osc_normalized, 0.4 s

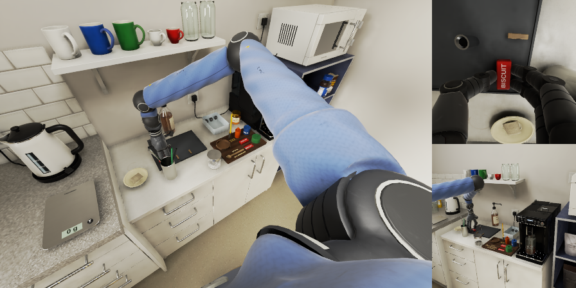R 808 -167 31, -1 0 -100, -100 2 1, 23, tips 0 -24 176, 15 21 178, -15 22 178. Base. Head -34 44. Camera 126 -52 744, 59 -41 -69, -57 -82 0

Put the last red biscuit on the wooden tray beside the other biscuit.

[0.036, -0.044, 0.159, 0.000, 0.000, 0.000, 0.89, 0.000, 0.000, 0.000, 0.000, 0.000, 0.000, 0.000, 0.000, 0.000, 0.000, 0.000, 0.000, 0.000, 0.000]
